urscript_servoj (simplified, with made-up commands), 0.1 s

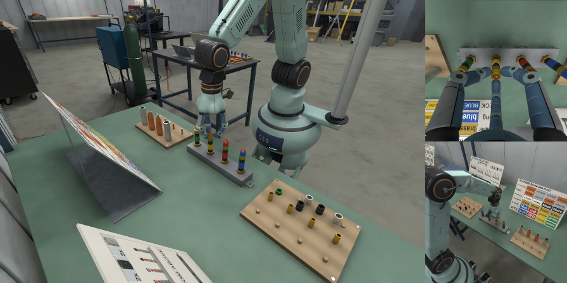R joints 5 11 115 1 45 -66, 403 -33 117, 1 0 -100, 49 87 0, 20, tips 0 -19 146, 16 9 146, -15 9 146. Torso joints 251. Base. Camera 833 404 496, -59 -58 -56, -71 70 2
servoj([0.0790, 0.1863, 2.0081, 0.0155, 0.7821, -1.1498])
rq_move(219)
set_thumb([0.000, -0.019, 0.146])
set_index([0.016, 0.009, 0.146])
set_middle([-0.015, 0.009, 0.146])
set_torso([0.251])
set_base([0.000, 0.000, 0.0000])

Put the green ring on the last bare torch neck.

rq_move(211)
set_thumb([0.000, -0.020, 0.146])
set_index([0.017, 0.009, 0.146])
set_middle([-0.017, 0.010, 0.146])
